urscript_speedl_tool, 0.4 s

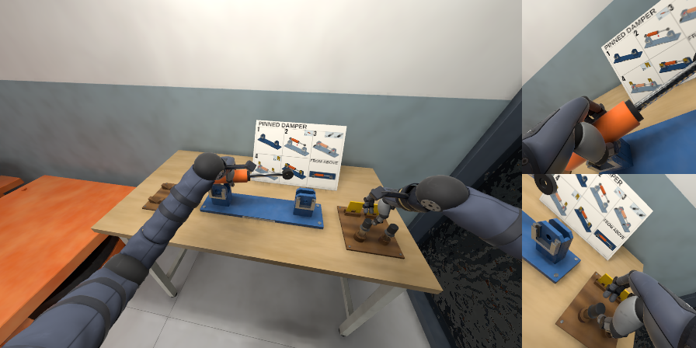R 350 434 358, 0 100 0, 9 0 100, 30, tips 15 24 124, 24 69 125, 7 69 125, -10 40 66, -22 39 60. L -107 409 509, 5 97 26, 2 25 -97, 26, tips 17 -26 124, 21 -68 125, 4 -66 125, -12 -68 121, -28 -74 110. Head 1 37. Camera 569, 0 60 80, 100 0 0

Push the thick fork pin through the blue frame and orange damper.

speedl(in_tool([0.000, 0.000, 0.000, 0.00, 0.00, 0.00]), a=5) # right
rq_move(176) # right
set_thumb([0.000, 0.000, 0.000]) # right
set_index([0.000, 0.000, 0.000]) # right
set_middle([0.000, 0.000, 0.000]) # right
set_ring([0.000, 0.000, 0.000]) # right
set_little([0.000, 0.000, 0.000]) # right
speedl(in_tool([0.153, -0.002, 0.038, -0.01, 0.10, 0.42]), a=5) # left
rq_move(226) # left
set_thumb([0.003, 0.000, 0.000]) # left
set_index([0.000, 0.000, 0.000]) # left
set_middle([0.000, 0.000, 0.000]) # left
set_ring([0.000, 0.000, 0.000]) # left
set_little([0.000, 0.000, 0.000]) # left
set_head([0.00, 0.00])
